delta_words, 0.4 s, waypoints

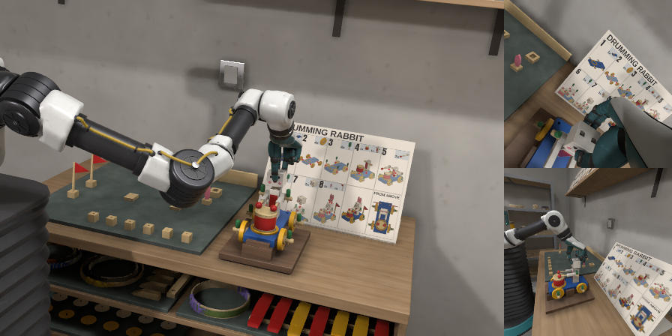R 112 494 1435, 3 100 -5, 30 4 95, 32, tips 15 22 124, 23 69 126, 6 70 125, -11 43 56, -22 42 51. Base. Camera 690, 3 32 95, 100 -9 0

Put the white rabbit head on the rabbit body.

R down 1 near 1 tipaway 1 tipleft 1 close 14t502523493i499486496m500490497r501499499l501500500 B500500500
